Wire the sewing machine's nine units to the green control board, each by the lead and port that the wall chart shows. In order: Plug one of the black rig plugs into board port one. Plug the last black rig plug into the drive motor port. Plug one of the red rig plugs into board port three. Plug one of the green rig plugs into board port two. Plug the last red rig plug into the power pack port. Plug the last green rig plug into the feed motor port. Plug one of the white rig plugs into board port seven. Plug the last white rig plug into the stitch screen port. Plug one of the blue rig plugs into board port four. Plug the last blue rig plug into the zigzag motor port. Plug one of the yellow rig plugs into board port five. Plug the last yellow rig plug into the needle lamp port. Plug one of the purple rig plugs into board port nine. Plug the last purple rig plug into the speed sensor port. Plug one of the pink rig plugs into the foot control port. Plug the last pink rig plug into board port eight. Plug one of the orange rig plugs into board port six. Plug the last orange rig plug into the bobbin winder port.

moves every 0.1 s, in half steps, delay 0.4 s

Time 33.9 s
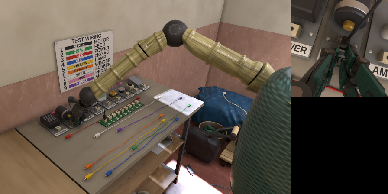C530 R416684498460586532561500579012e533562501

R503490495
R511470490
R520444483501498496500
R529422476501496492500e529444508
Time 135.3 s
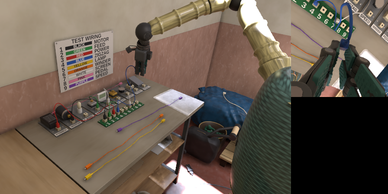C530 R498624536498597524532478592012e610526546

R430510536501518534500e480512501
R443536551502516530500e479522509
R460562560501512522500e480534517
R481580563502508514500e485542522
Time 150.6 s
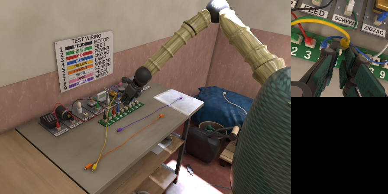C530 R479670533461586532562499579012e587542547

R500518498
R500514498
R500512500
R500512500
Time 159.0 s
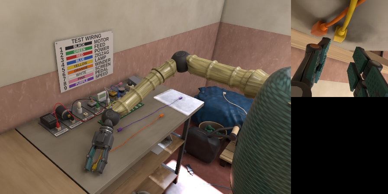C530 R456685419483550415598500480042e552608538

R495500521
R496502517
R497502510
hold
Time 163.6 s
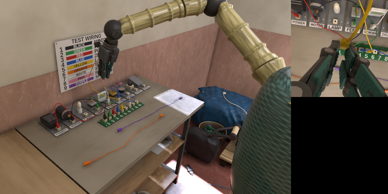C530 R453618511476596515571507570012e578532534

R444588488e434542477
R449590479502500502500e432550475
R452594477e434556477
R459596480e441556480
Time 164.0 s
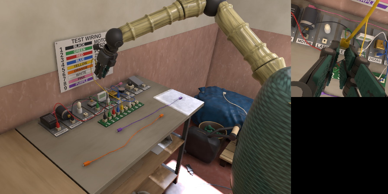C530 R445625521463588530563500578012e575533533

R467598484e447556483
R482592490e460550490
R493582495e471542494
R500556498
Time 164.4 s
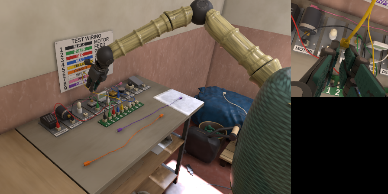C530 R434644518462587532562498578012e561543527

R502532498
R502512498
hold
R500500498
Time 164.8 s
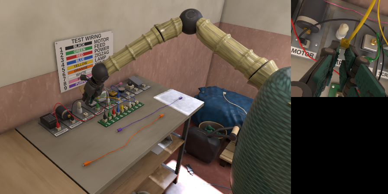C530 R429664516461586532562499578012e552554525

hold
hold
R500516500
R500532502498500500500
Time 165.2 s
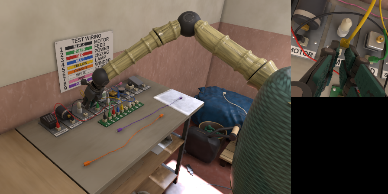C530 R429668516461586532562499578012e551556524

R500542502
R500540500e492524503
R502532498e492524503
R500524500
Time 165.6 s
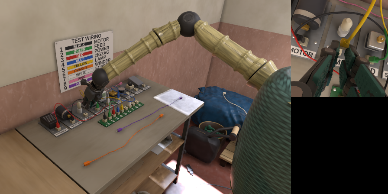C530 R429669516461587532562499578012e550557524

R500520500
R500514500
R500512498
R502510498
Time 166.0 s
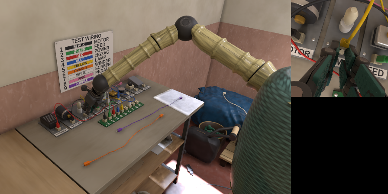C530 R429678516461587531562500578012e548562525

R502512500
R498512500
R498514500500500500500
R498518500
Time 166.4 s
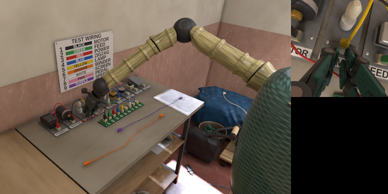C530 R429681516461587531562500578012e547564524

R498522500
R498524500
R498524500
hold
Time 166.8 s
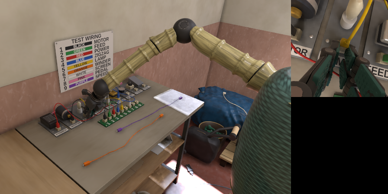C530 R429683516461586532562500578012e547564524

hold
hold
R498506500498500498500
R498498500500500500500
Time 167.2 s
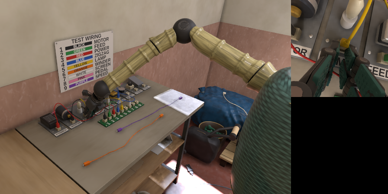C530 R429684516460586533562500578012e546564523

R498496500
hold
hold
R498496500500500502510
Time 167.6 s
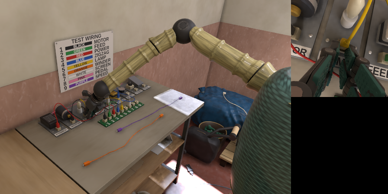C530 R429684516460586532562500578012e546564523

R498496500500500502509
hold
hold
R505488495e507494505
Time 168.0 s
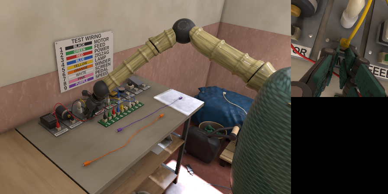C530 R429684516460586532562500578012e546564523

R513470490e513478506
R520442483502498498500e521456503
R529420476503496495500e531440502
R535406475507492491506e536432499
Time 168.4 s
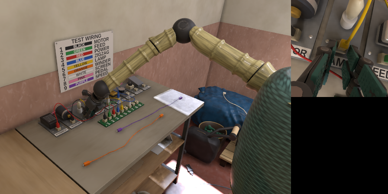C530 R429683516460586532562500578021e546564523

R539402476510486484500e536430495
R549412489511480478503e538434499
R568432510512480472500e546444510
R583456533512480470500e551458521
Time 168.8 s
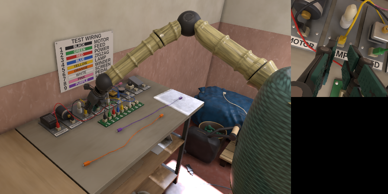C530 R434670512461586533561497579021e551555524

R592474548512482470500e555468529
R595486555510484470500e555476533
R593492557510484470500e553480531
R593496557510484470500e551482529
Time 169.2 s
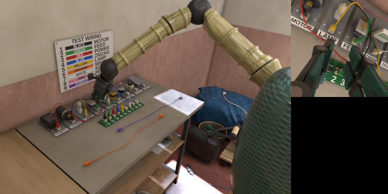C530 R447653512470588536547481586028e560541525

R593498557508486471500e550484527
R595496559508486471500e552484525
R595496559510486470500e550484523
R595496559510484470500e549484521
